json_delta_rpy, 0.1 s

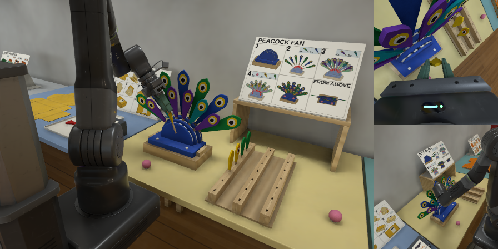R 415 28 230, 19 -52 -83, -50 -78 38, 30. Base. Camera -319 -504 557, 79 47 -40, 53 -85 3

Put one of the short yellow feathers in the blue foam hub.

{"arm": {"position": {"x": 7.7, "y": 22.5, "z": 1.6}, "rotation": {"roll": -2.5, "pitch": 2.0, "yaw": 4.5}, "grip": 0.25}}
